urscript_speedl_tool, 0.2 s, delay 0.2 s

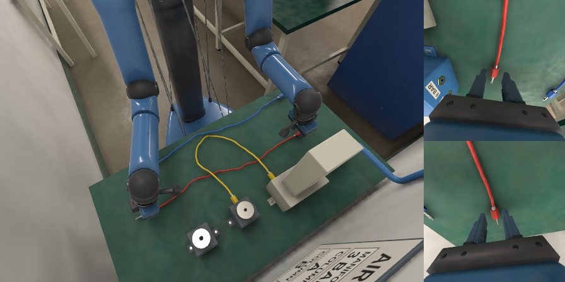R -236 728 121, -23 97 -11, 45 1 -89, 36. L 315 727 413, 23 97 12, -44 0 90, 36. Base. Camera 767, -3 89 46, 100 3 0

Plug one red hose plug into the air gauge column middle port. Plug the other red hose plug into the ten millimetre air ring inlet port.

speedl(in_tool([0.003, 0.000, 0.007, 0.00, 0.00, 0.00]), a=5) # right
rq_move(159) # right
speedl(in_tool([0.002, 0.001, 0.011, 0.00, 0.00, 0.00]), a=5) # left
rq_move(157) # left
set_base([0.000, 0.000, 0.00])
